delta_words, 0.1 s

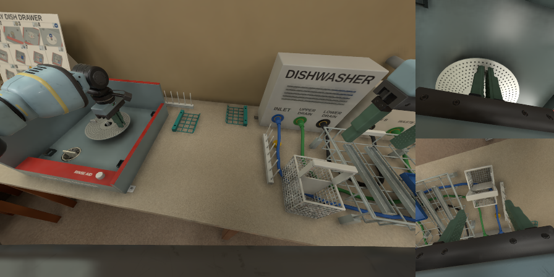R 306 191 164, -1 100 1, -98 -1 17, 74. L -379 422 441, -1 100 -1, -17 -1 -99, 5. Base. Camera 501, 0 76 65, 100 0 0

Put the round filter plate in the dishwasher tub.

R right 0 L down 10 tipaway 0 close 5 B500500500
